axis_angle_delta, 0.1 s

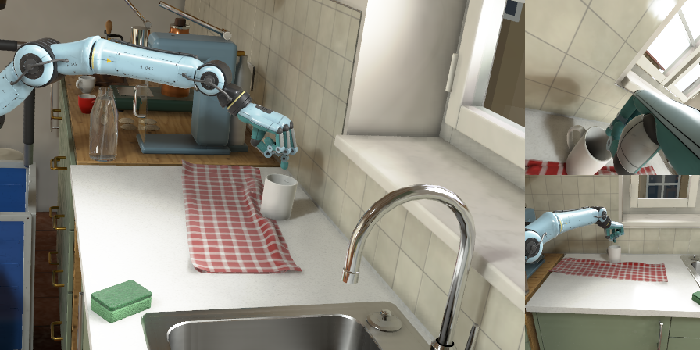R 660 856 140, 13 24 -96, 45 85 28, 0, tips 25 53 102, 20 64 150, 8 51 93, -12 48 78, -26 46 71. Camera 2249 284 711, -89 30 -34, 28 95 11

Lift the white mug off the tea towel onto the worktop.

position: -0.1 0.1 0.0; gripper: 6.5; thumb: -0.6 -4.9 4.7; index: 0.3 4.9 0.1; middle: -0.1 4.6 5.4; ring: 0.0 0.0 0.0; little: 0.0 -0.1 0.1
